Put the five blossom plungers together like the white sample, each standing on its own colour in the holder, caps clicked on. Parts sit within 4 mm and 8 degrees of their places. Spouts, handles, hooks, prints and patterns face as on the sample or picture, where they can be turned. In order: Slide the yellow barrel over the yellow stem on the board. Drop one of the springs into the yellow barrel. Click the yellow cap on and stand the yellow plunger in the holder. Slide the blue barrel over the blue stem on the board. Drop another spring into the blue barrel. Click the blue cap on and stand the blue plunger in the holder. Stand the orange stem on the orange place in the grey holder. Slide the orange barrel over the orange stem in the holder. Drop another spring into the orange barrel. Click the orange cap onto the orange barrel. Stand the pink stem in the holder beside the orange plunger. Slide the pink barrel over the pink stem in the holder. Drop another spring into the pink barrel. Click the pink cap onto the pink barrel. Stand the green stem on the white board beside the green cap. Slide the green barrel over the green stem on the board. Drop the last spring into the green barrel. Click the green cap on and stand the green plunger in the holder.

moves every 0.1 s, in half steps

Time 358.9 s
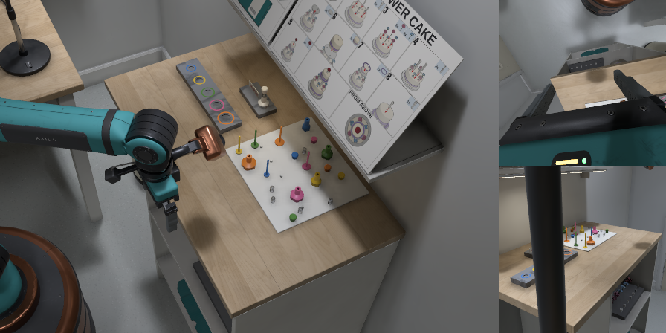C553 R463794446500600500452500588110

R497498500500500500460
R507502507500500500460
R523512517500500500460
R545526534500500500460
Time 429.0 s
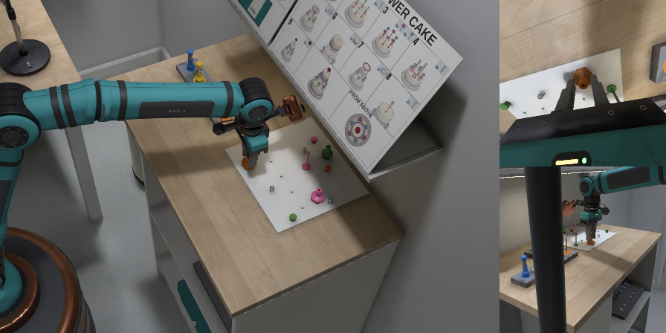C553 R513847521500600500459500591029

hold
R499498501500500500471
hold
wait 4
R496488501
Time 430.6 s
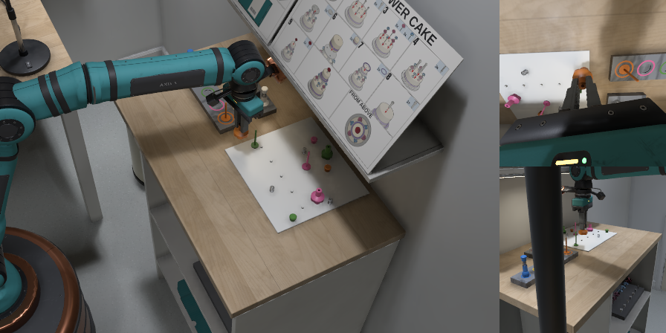C553 R506829537500600500435500576013

R450462616500458500500
R451472606500462500500
R458482591503468500500
R469492568503478500500
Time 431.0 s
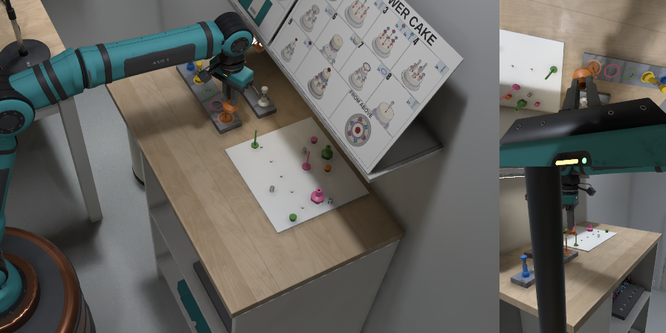C553 R498825555501600499420501560013

R480500543
R489504523500494500500
hold
hold
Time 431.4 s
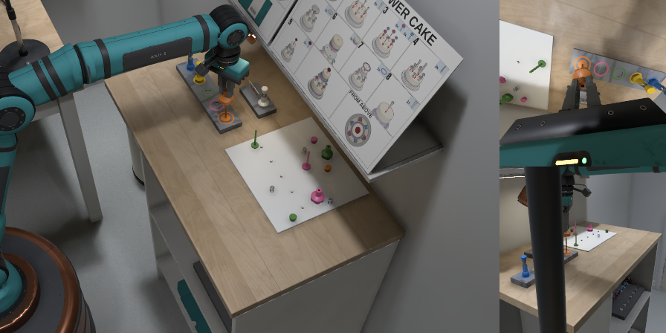C553 R496825561500600500417500556013

hold
hold
hold
R499508499
R500524497
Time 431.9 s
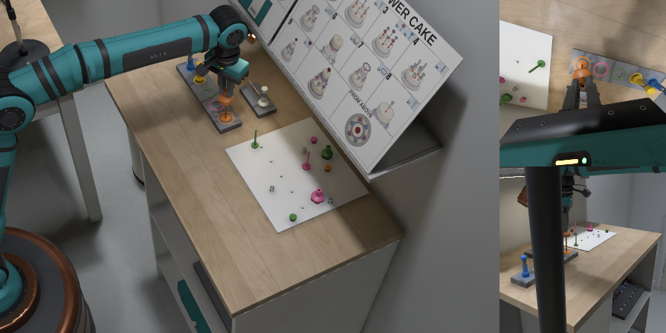C553 R496826561500600500417500556013

R500542497
R500556497
R499564499
R499566499
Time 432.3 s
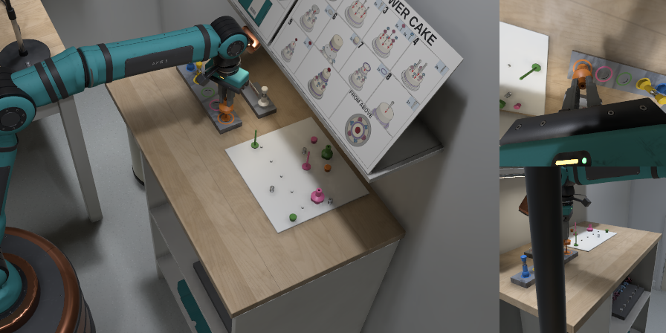C553 R496835561500600500417500556013

R497560500
R497548500
R499532499
hold
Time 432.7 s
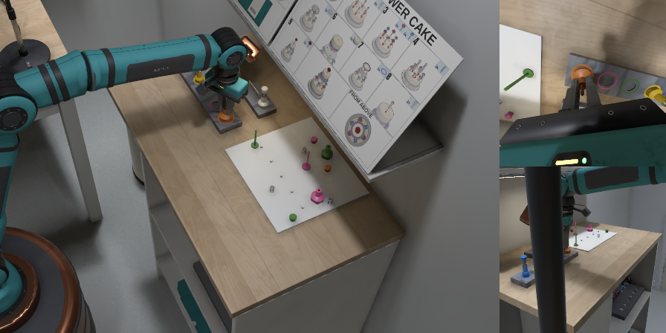C553 R496843561500600500417500556013

hold
hold
R499500499500500500512
hold
